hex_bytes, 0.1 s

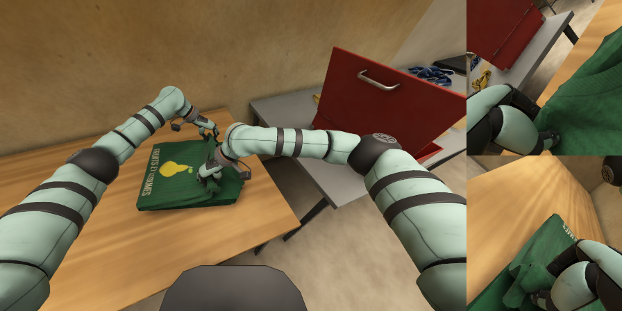R -72 449 258, 0 100 0, -99 0 -13, 7, tips 11 31 103, 14 51 105, 4 51 105. L -98 450 466, 0 100 0, -99 0 -12, 7, tips 15 -33 103, 15 -53 105, 3 -52 104. Base. Head 0 42. Camera 556, 0 77 64, 100 0 0

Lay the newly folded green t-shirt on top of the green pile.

8017D1826800800800FFF8008008008008008008008008007FD7CF828800800800FFF800800800800800800800800800800800800800800
